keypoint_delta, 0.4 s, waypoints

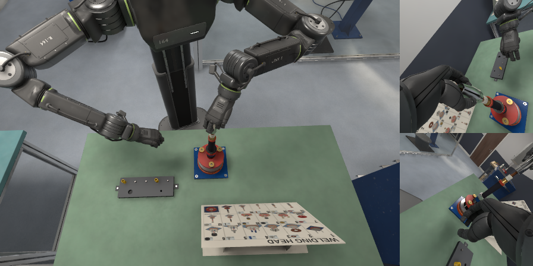R -201 733 344, 0 100 1, 99 0 12, 14, tips 13 26 104, 20 53 105, 5 52 105, -9 34 55, -18 33 50. L 30 557 320, -1 100 1, 55 0 83, 23, tips 13 -21 104, 20 -57 105, 6 -56 105, -9 -36 47, -18 -35 43. Base. Camera 936, -2 89 46, 100 2 0

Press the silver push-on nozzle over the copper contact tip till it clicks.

R500500500505500500496500499t500499499m500500500r500501499l501500500 L500524500493500488509500513t501485496i499508498m500506497r500501500l500500500 B500500500
